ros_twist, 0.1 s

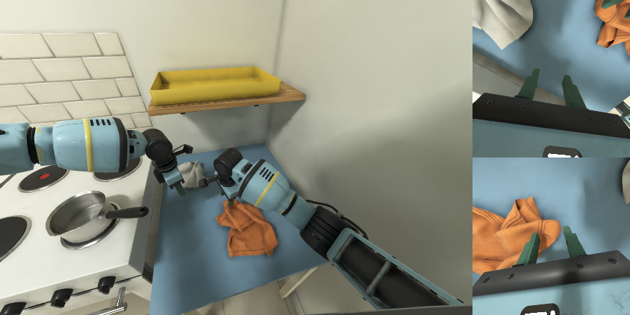R 532 16 873, 9 7 -99, 86 49 11, 45. L 537 189 941, 8 -5 -100, -84 -54 -4, 43. Base. Head -3 40. Camera 154 -4 1401, 76 -4 -64, -5 -100 0

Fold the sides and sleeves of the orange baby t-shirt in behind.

right_twist: {linear: {x: -0.006, y: -0.005, z: 0.002}, angular: {x: 0.05, y: 0.08, z: -0.67}}
right_gripper: {position: 0.045}
left_twist: {linear: {x: 0.000, y: 0.000, z: 0.000}, angular: {x: 0.00, y: 0.00, z: 0.00}}
left_gripper: {position: 0.043}
cmd_vel: {linear: {x: 0.000, y: 0.000}, angular: {z: 0.00}}
head: {pan: 0.00, tilt: 0.00}
